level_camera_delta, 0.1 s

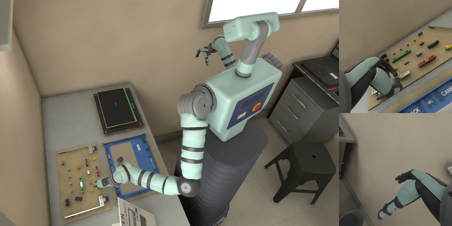R 295 943 1351, 0 100 0, -59 0 81, 81, tips 13 -10 103, 18 89 104, 3 90 105. L -215 1150 567, -12 96 27, 92 1 39, 0, tips 15 -30 90, 16 -48 92, 5 -37 55. Base. Camera 2005, 7 73 68, 100 -9 0

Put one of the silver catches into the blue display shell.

R500500500 L544500486500499499499t500497499i501503498m500500500 B500500500
